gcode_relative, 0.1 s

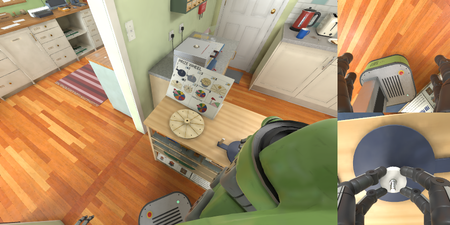R 205 -527 910, -2 -1 -100, 81 58 -2, 19, tips 19 -18 145, 18 18 145, -18 17 145, -18 -19 145. L 165 424 681, 0 0 -100, 95 -30 0, 126, tips 18 74 147, 18 -74 147, -18 -74 147, -18 74 147. Base. Head -20 52. Camera 101 -26 1612, 58 -21 -79, -34 -94 0

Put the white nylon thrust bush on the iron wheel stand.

T1 G91 G1 X-0.1 Y0.4 Z-6.3 A0.0 B0.0 C0.0 S4.6
